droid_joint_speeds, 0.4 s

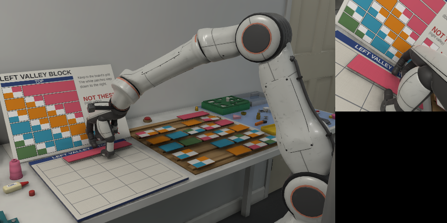R joints -19 18 101 -30 29 30, 702 202 11, 4 5 -100, 100 0 4, 27, tips 23 33 156, 23 99 157, 9 63 92, -14 59 82, -31 59 74. Torso joints 316. Base. Camera -243 666 479, 75 -60 -30, -62 -78 2

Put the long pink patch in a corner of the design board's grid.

[0.00, 0.00, 0.00, 0.00, 0.00, 0.00, 0.79, -0.005, 0.001, 0.002, 0.000, 0.000, 0.000, 0.000, 0.000, 0.000, 0.000, 0.000, 0.000, 0.000, 0.000, 0.000, 0.000, 0.000, 0.000, 0.000]
